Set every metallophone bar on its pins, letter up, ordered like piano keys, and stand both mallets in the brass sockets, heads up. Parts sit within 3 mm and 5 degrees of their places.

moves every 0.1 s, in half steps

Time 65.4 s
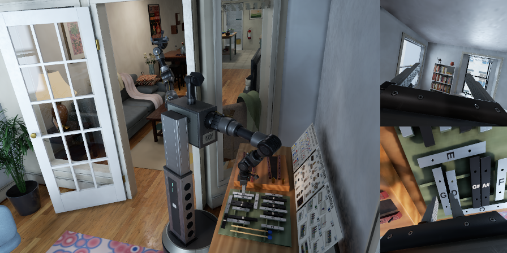C524 R573800631500600501470500405027e596687584 L432554813498467406400503501110e437638838

R487530501
R489530500501502498500
R493524497
hold
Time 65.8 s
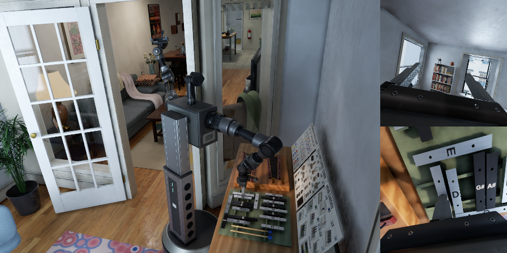C524 R572804631500600501469501405000e599691587 L432554812498467406400503501110e437638838

R495506498
hold
hold
hold
R495510498
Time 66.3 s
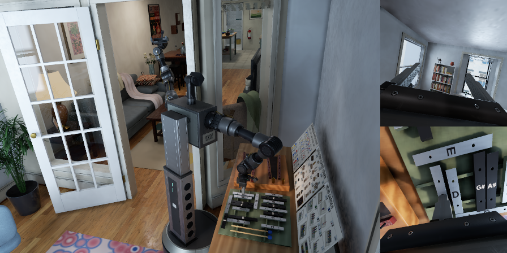C524 R572804631500600501469501405000e599691587 L432554813498467406400503501110e437638838

R495514498e507514510
R495516498
hold
R495504496 L496504494
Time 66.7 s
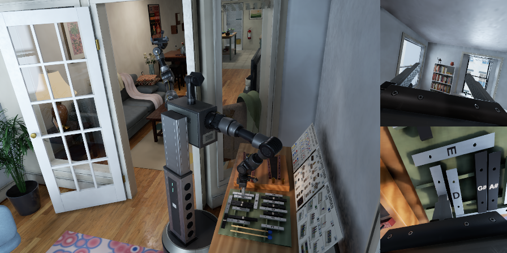C524 R572806631500600501469501405000e599693587 L432554813498467406400503501110e437638838

hold
hold
hold
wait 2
R494504499
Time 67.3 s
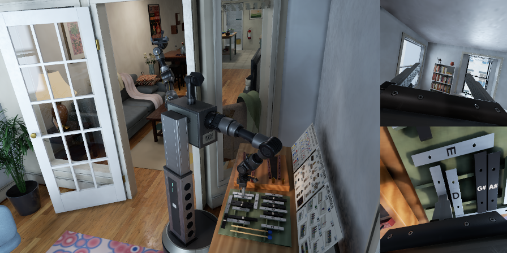C524 R572805631500600501469501405000e599692587 L432554812498467406400503501110e437638838

hold
R494506499
R497508501
R498508505
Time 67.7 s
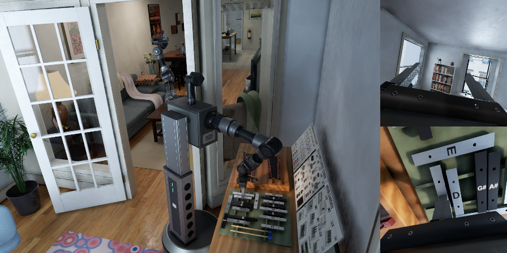C524 R572806631500600500469500405000e599693588 L432554812498467406400503501110e437638838

R499508508
R499508508
R499506506
R498506505
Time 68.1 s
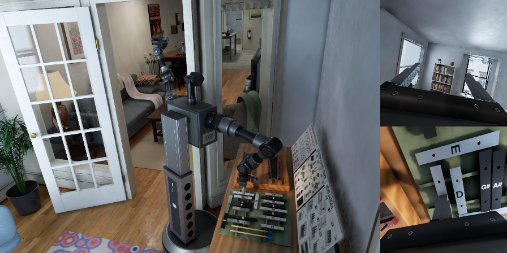C524 R573806633500600501469501405000e600694589 L432554813498467406400503501110e437638838

R497506501
hold
hold
R496492498500500500528
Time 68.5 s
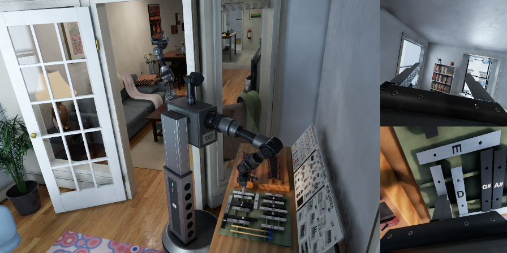C524 R573805634500600500469500405000e601694589 L432554812498467406400503501110e437638838

R496478498
R495466496
R494464495
R494476495
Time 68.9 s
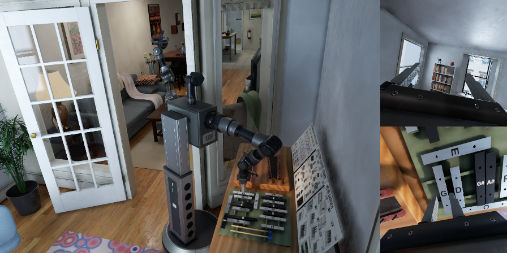C524 R573798634500600500469500405028e599690586 L432554812498467406400503501110e437638838

R495494496
hold
hold
R496520498502500501504
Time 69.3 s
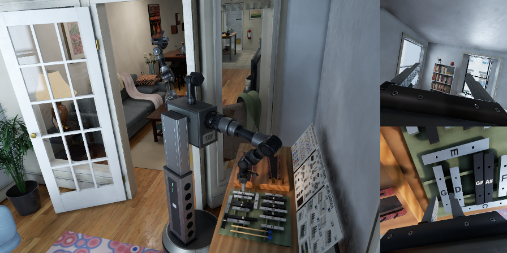C524 R573798634500600500469500405028e598689586 L433554812498467406400503501110e437638838

R496534500
R494538499
R495532498
R495528498
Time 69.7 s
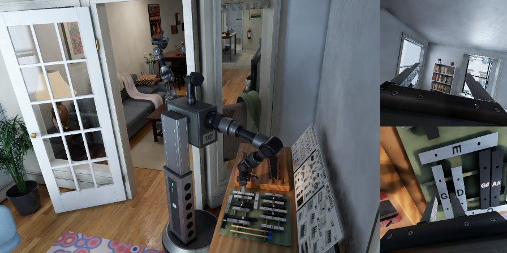C524 R573804634500600501469500405032e600693588 L433554812498467406400503501110e437638838

R495526498
R496524498
R497520497
R496518498
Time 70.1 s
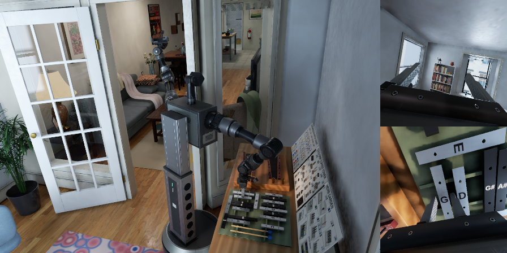C524 R573808634500600501469501405032e601695590 L432554812498467406400503501110e437638838

R495516498
hold
hold
hold
R496502498500500500480
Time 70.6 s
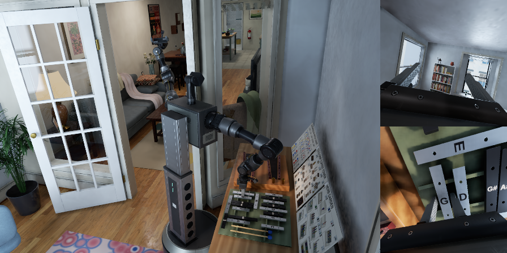C524 R573809634500600501469501405032e602697591 L432554812498467406400503501110e437638838

hold
R496504498
hold
R495488496
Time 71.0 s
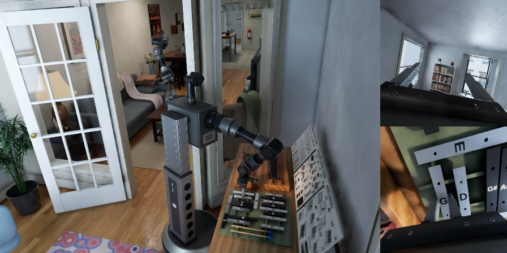C524 R573809634500600500469500405021e602697591 L432554812498467406400503501110e437638838

R495460496
R497428497
R500406496
R525410494
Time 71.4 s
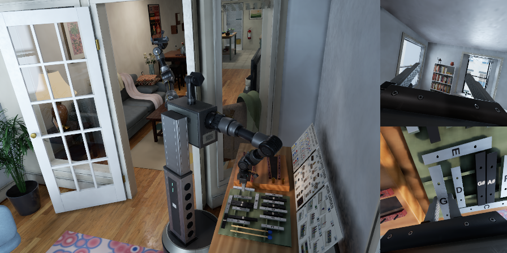C524 R573796634499600501469501405021e597688585 L433554812498467406400503501110e437638838

R562432488
R582460508498498499500
R575478549
R551490586500498500500
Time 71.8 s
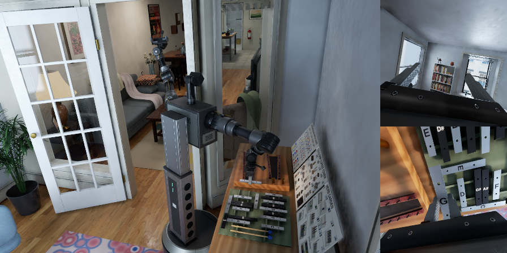C524 R586785637500600501469501405021e595683583 L432554812498467406400503501110e437638838

R533498607500498500500e605556622
R515500614500496500500
R502500617
R487500617500498500500e590532667
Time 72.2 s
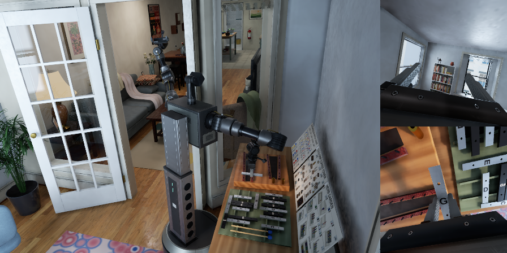C524 R591785659500600501471501404021e614693605 L433554813498467406400503501110e437638838

R475502614500498500500e580510685 L494504493
R481500612500496500500e561492683
R493500613e540486665
R508500613500498500500e522480641
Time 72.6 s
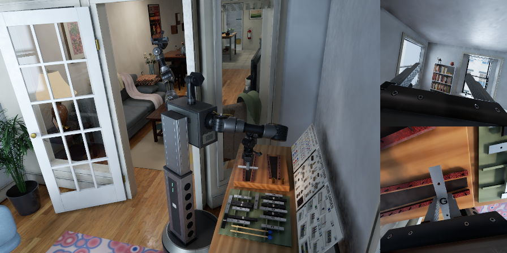C524 R589785681500600501473500404021e626693638 L433554812498467406400503501110e437638838

R520500612500498500500e511478621
R527500611e504482605
R530500610500496500500e500486592
R528506604
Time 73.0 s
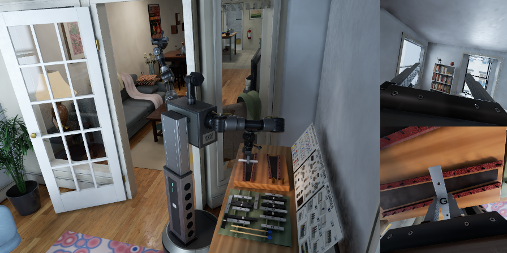C524 R595785704499600500475500403021e628689660 L432554812498467406400503501110e437638838

R526520595503498499500
R518534572503498499500
R511544540
R503538512
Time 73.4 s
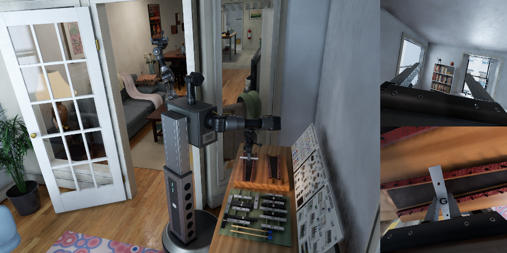C524 R599790719499600500476500403021e626693671 L432554813498467406400503501110e437638838

R499522497
hold
hold
hold
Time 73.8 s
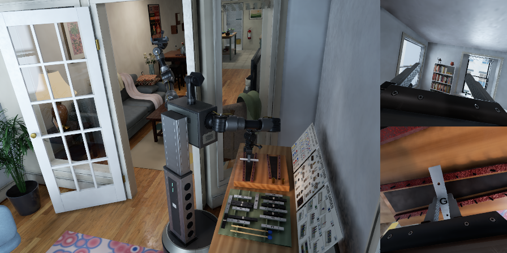C524 R599793719500600501476501403021e626695671 L432554812498467406400503501110e437638838

hold
R499504497
R502508495498502499500
R503512493
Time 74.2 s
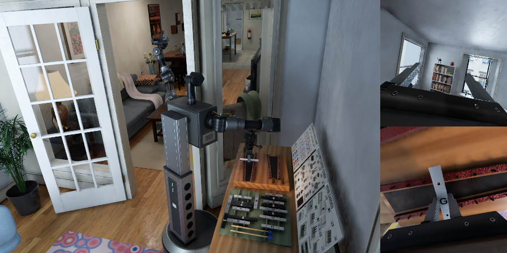C524 R600794719500600501476501403021e626695671 L432554812498467406400503501110e437638838

R500512496
R498512499500500500500
R498512499
R496512498
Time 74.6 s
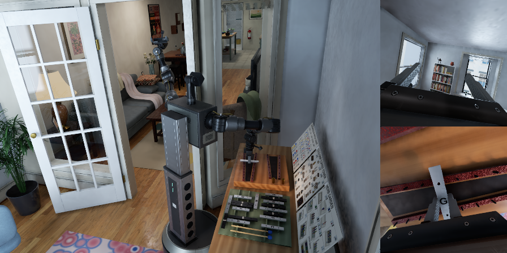C524 R600796718500600500476500403021e626697671 L432554812498467406400503501110e437638838

R496512498
R498512499
R499510497
hold
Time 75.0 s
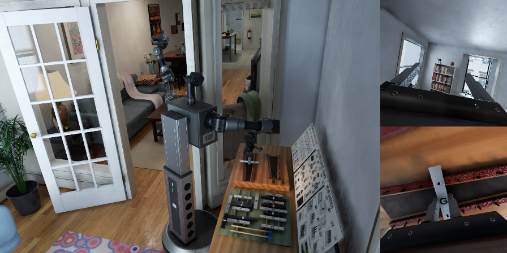C524 R600798718500600500476500403021e625698671 L432554812498467406400503501110e437638838

hold
R498500499
hold
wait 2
R496500498500500500510
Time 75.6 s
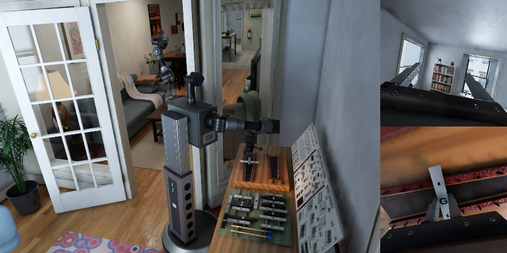C524 R600798718500600500476500403021e625698671 L432554812498467406400503501110e437638838

R496500498500500500507
hold
hold
R498492499
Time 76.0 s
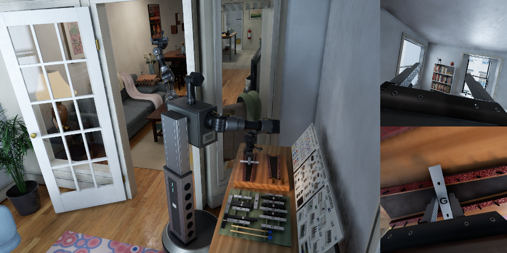C524 R600798718500600500476500403028e625698671 L432554812498467406400503501110e437638838

R498468499
R496444489
R487436466
R477448435
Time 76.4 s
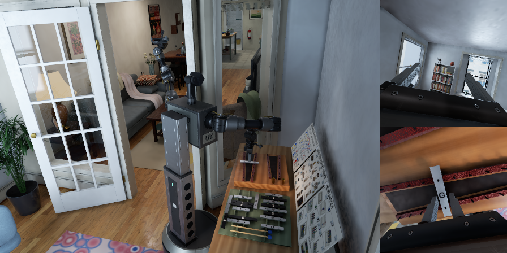C524 R600789716500600500476500403028e627693668 L432554813498467406400503501110e437638838

R468472409
R466492395500502500500
R464504390e501506424
R465506388e496506421
